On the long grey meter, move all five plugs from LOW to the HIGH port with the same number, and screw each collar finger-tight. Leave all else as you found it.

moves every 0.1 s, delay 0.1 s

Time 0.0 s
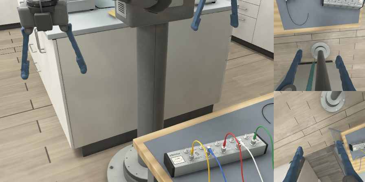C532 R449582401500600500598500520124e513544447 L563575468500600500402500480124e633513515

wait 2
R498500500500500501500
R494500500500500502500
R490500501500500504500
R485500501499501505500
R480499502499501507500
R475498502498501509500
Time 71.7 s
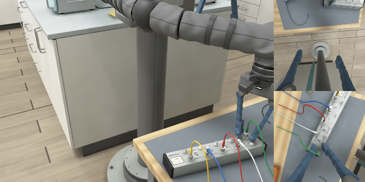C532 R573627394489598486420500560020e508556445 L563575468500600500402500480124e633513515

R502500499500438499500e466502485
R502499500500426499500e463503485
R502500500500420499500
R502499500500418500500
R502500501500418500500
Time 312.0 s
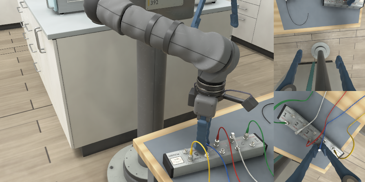C532 R541627385500600500460500409010e477548436 L563575468500600500402500480124e633512515

R500500500500539500500e498507500
R500500500500558500500
R500500500500568500500
R500500500500572500500
R500500500500574500500
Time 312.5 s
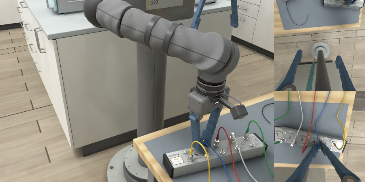C532 R541627385500600500415500447010e476550436 L563575468500600500402500480124e633512515

R500500500500575500500
R500500500500573500500
R500500500500562500500
R500500500500547500510
R500500500500529500500
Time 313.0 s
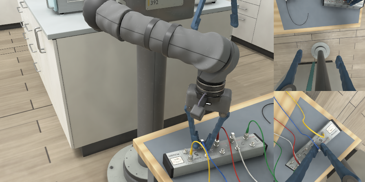C532 R541628385500600500407500538010e476552436 L563575468500600500402500480124e633512515

hold
hold
R500500500500499500500
R500500500500481500500
R500500500500462500500
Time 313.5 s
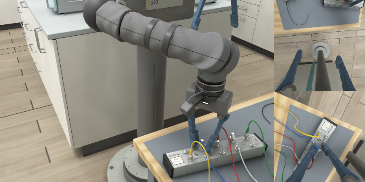C532 R541627385500600500414500551020e476553436 L563575468500600500402500480124e633512515

R500500500500443500500
R500500500500433500500
R500500500500428500500
R500500500500426500500
R500500500500425500500
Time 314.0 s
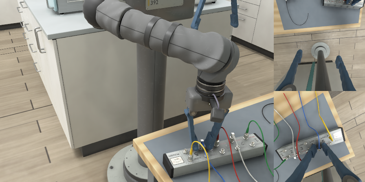C532 R541627385500600500402500479020e476551436 L563575468500600500402500480124e633512515

R500500500500427500500
R500499500500438500500
R500500500500452500480
R500500500500471500500
R500500500500485500500
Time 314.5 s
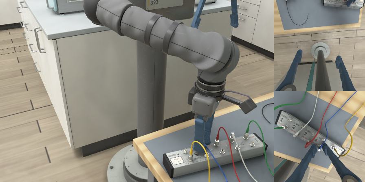C532 R541627385500600500452500412020e476548436 L563575468500600500402500480124e633512515

hold
hold
R500500500
R500500500500503500500
R500500500500519500500
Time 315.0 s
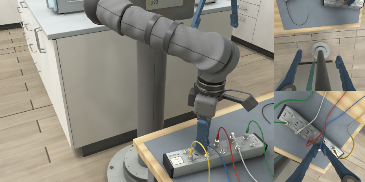C532 R541627385500600500460500408010e476548436 L563575468500600500402500480124e633512515

R500500500500539500500
R500500500500557500500
R500500500500567500500
R500500500500572500500
R500500500500574500500e498510500
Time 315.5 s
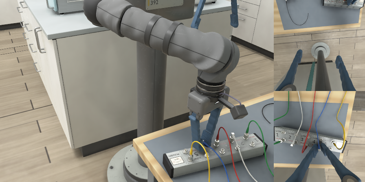C532 R541628385500600500410500456010e476549436 L563575468500600500402500480124e633512515

R500500500500575500500
R500500500500573500500
R500500500500562500500
R500500500500548500510
R500500500500529500500
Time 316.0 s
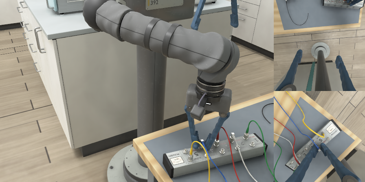C532 R541628385500600500410500543010e476553436 L563575468500600500402500480124e633512515

R500500500500515500500
hold
hold
hold
R500500500500497500500
R500500500500481500500
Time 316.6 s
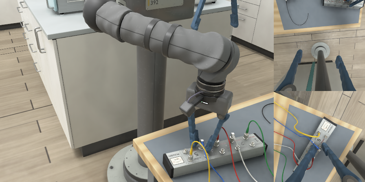C532 R541627385500600500416500555020e476553436 L563575468500600500402500480124e633512515

R500500500500461500500
R500500500500443500500
R501500500500432500500
R501500500500428500500
R500500500500426500500
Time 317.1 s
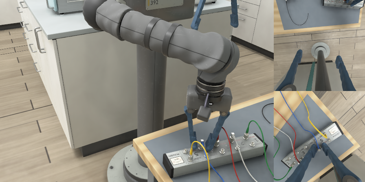C532 R541628385500600500400500498020e476551436 L563575468500600500402500480124e633512515

R500500500500425500500
R500500500500427500500
R500500500500438500500
R500499500500453500480
R500500500500471500500
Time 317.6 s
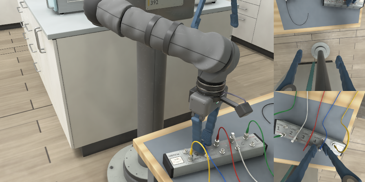C532 R541628385500600500443500418020e476548436 L563575468500600500402500480124e633512515

hold
hold
hold
hold
R500500500500503500500
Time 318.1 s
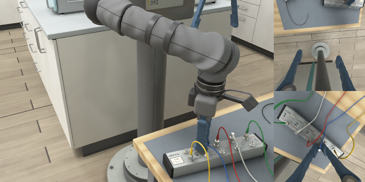C532 R541628385500600500459500409010e476548436 L563575468500600500402500480124e633512515

R500500500500519500500
R500500500500538500500
R500500500500557500500
R500500500500567500500
R500500500500572500500
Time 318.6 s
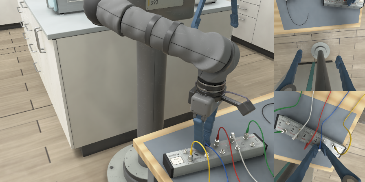C532 R541628385500600500433500425010e476549436 L563575468500600500402500480124e633512515

R500500500500574500500
R500500500500575500500
R500500500500573500500
R500500500500562500500
R500500500500547500510e498508500
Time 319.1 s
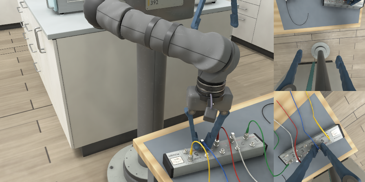C532 R541628385500600500401500514010e476551436 L563575468500600500402500480124e633512515

R500500500500529500500
hold
hold
hold
hold
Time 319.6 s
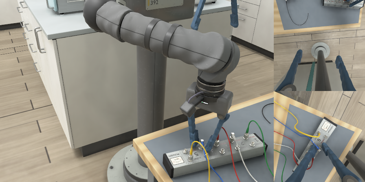C532 R541627385500600500416500554020e476553436 L563575468500600500402500480124e633512515

R500501500500497500500
R500501500500481500500
R500501500500462500500
R500500500500444500500
R501499500500433500500
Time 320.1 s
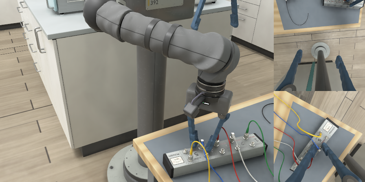C532 R541628385500600500406500534020e476552436 L563575468500600500402500480124e633512515

R500499500500427500500
R500499500500425500500
R500500500500425500500
R500500500500427500500
R500500500500438500500
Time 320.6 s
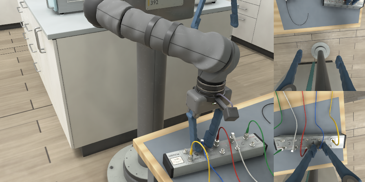C532 R541628385500600500419500441020e476549436 L563575468500600500402500480124e633512515

R500500500500453500480
R500500500500471500500
hold
hold
R500500500
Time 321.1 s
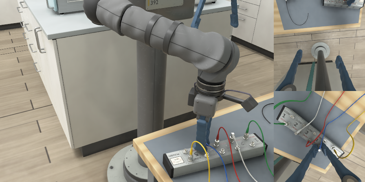C532 R541628385500600500459500409011e476548436 L563575468500600500402500480124e633512515

hold
hold
hold
R500500500500519500500
R500500500500539500500
R500500500500558500500
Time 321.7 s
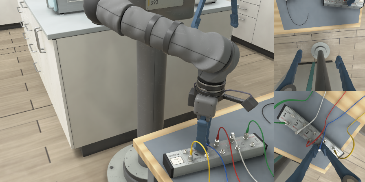C532 R541628385500600500452499412010e476548436 L563575468500600500402500480124e633512515

R500500500500568500500
R500500500500572499500
R500500500500574499500
R500500500500575499500
R500500500500573500500
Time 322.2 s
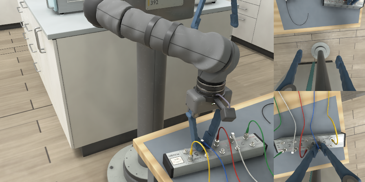C532 R541628385500600500401500484010e476550436 L563575468500600500402500480124e633512515

R500500500500562500500
R500500500500548500510
R500500500500529500500
hold
hold
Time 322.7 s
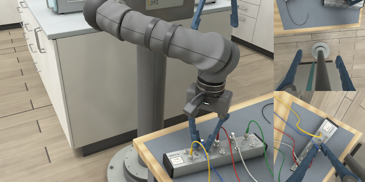C532 R541628385499600500414500550010e476552436 L563575468500600500402500480124e633512515

R500500500500502500500
hold
R500500500500497500500
R500500500500481500500
R500500500500461500500
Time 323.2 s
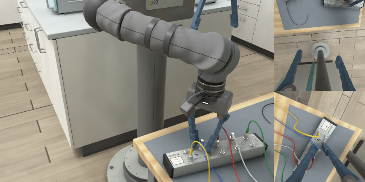C532 R541628385499600500415500553020e476552436 L563575468500600500402500480124e633512515

R500500500500443500500
R501500500500433500500
R500500500500428500500
R500500500500426500500e501497500
R500500500500425500500
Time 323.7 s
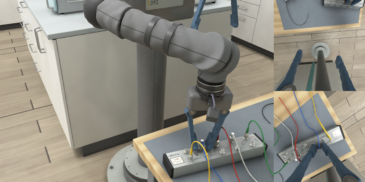C532 R541628385500600500401500488020e476550436 L563575468500600500402500480124e633512515

R500500500500427500500
R500500500500438500500
R500500500500452500480
R500500500500471500500
R500500500500485500500
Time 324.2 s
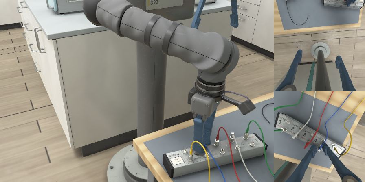C532 R541628385500600500452500412020e476548436 L563575468500600500402500480124e633512515

hold
hold
hold
R500500500500503500500
R500500500500519500500
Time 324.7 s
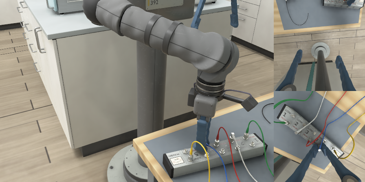C532 R541628385500600500460500408010e476548436 L563575468500600500402500480124e633512515

R500500500501539500500
R500500500501557500500
R500500500500567500500
R500500500500572500500
R500500500500574500500
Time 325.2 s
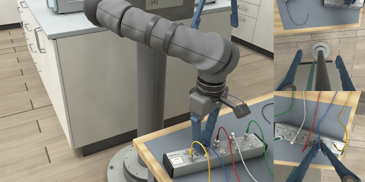C532 R541628385500600500415500447010e476550436 L563575468500600500402500480124e633512515

R500500500500575500500
R500500500500573500500
R500500500500562500500
R500500500500548500510
R500500500500529500500
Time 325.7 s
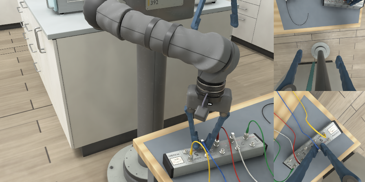C532 R541628385500600500405500531010e476552436 L563575468500600500402500480124e633512515

R500500500500515500500
hold
hold
hold
R500501500500497500500
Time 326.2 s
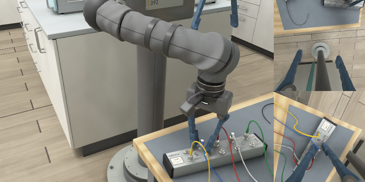C532 R541628385500600500416500555020e476552436 L563575468500600500402500480124e633512515

R500501500500480500500
R500500500500461500500
R500500500500443500500
R501499500500433500500
R501500500500428500500
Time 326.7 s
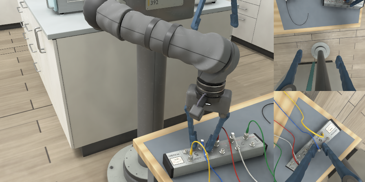C532 R541628385500600500401500517020e476551436 L563575468500600500402500480124e633512515

R500500500500426500500
R500500500500425500500
R500500500500427500500
R500500500500438500500
R500500500500453500480
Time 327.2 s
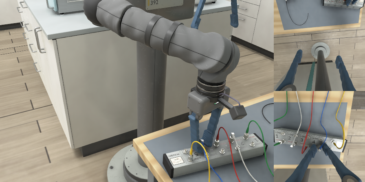C532 R541628385500600500425499434020e476549436 L563575468500600500402500480124e633512515

R500500500500471500500
hold
hold
hold
hold
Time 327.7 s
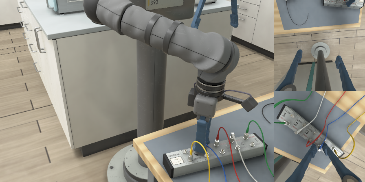C532 R541628385500600500459500409020e476548436 L563575468500600500402500480124e633512515

hold
hold
R500500500
hold
R500500500500503500500
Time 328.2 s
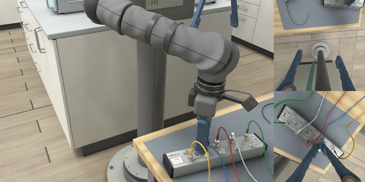C532 R541628385500600500459499409010e476548436 L563575468500600500402500480124e633512515

R500500500500519500500
R500500500500538500500
R500500500500556500500e499508500
R500500500500567500500
R500500500500573499500
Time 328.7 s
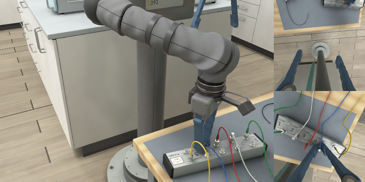C532 R541628385500600500434499425010e476548436 L563575468500600500402500480124e633512515

R500500500500575499500
R500500500500575499500
R500500500500573500500
R500500500500562500500
R500500500500547500510
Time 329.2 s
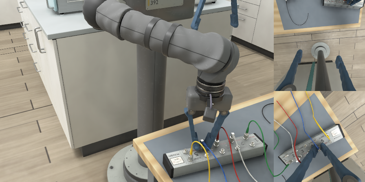C532 R541628385500600500401500515010e476552436 L563575468500600500402500480124e633512515

R500500500500529500500
hold
hold
hold
hold
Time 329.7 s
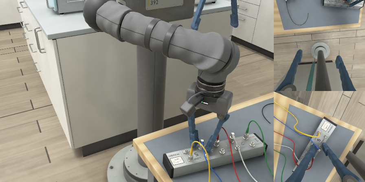C532 R541628385499600500416500555020e476553436 L563575468500600500402500480124e633512515

R500501500500497499500
R500501500500481500500
R500501500500461500500
R501500500500443500500
R501500500500433500500
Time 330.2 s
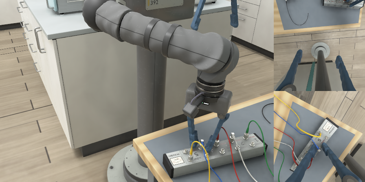C532 R541628385500600500406500534020e476552436 L563575468500600500402500480124e633512515

R500499500500428500500
R500500500500426500500
R500500500500425500500
R500500500500427500500
R500499500500438500500
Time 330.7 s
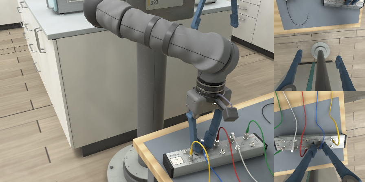C532 R541628385500600500413500450020e476550436 L563575468500600500402500480124e633512515

R500500500500452500480
R500500500500471500500
R500500500500485500500
R500500500
hold
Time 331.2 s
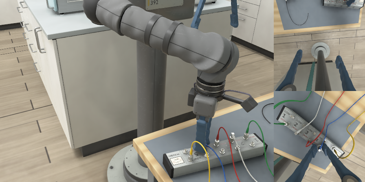C532 R541628385500600500459500409011e476548436 L563575468500600500402500480124e633512515

hold
hold
hold
R500500500500519500500
R500500500500539500500
R500500500500558500500
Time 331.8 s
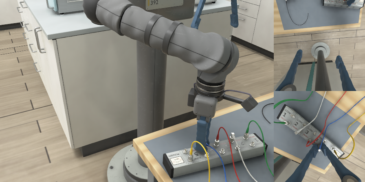C532 R541628385500600500452500412010e476548436 L563575468500600500402500480124e633512515

R500500500500568500500
R500500500500573500500
R500500500500575500500
R500500500500575500500
R500500500500573500500e499511500
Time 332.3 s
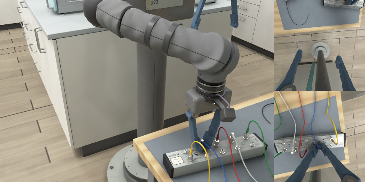C532 R541628385500600500403500475010e476550436 L563575468500600500402500480124e633512515

R500500500500562500500e499510500
R500500500500547499510
R500500500500529499500
hold
hold
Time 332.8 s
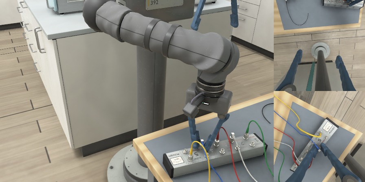C532 R541628385500600500414500550010e475553436 L563575468500600500402500480124e633512515

hold
hold
R500501500500497500500
R500501500500481500500
R500500500500462501500
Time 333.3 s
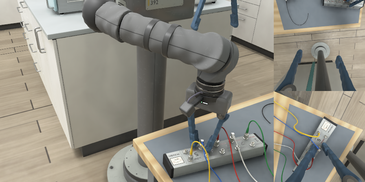C532 R541628385500600499414500551020e475553436 L563575468500600500402500480124e633512515

R500500500500443501500
R501499500500433500500
R500500500500427500500
R500500500500426500500
R500500500500425500500
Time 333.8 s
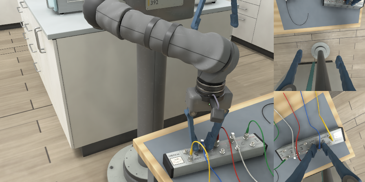C532 R541628385500600500402500478020e476551436 L563575468500600500402500480124e633512515

R500500500500427500500
R500500500500438500500
R500500500500453500480
R500500500500471500500
hold
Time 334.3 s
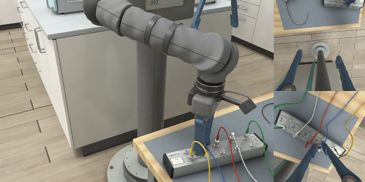C532 R541628385500600500455500411020e476548436 L563575468500600500402500480124e633512515

hold
hold
hold
R501500500500503500500
R501500500500519500500
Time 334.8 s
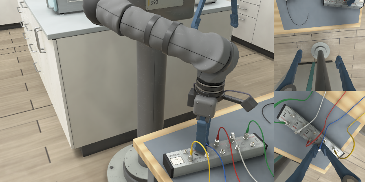C532 R541628385500600500459500409010e476548436 L563575468500600500402500480124e633512515

R501500500500538500500
R500500500500556500500
R500500500500567500500
R500500500500573500500
R500500500500575500500
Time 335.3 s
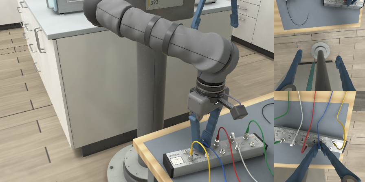C532 R541628385500600500415500447010e476549436 L563575468500600500402500480124e633512515

R500500500500575500500
R500500500500573500500
R500500500500562500500
R500500500500548500510
R500500500500529500500
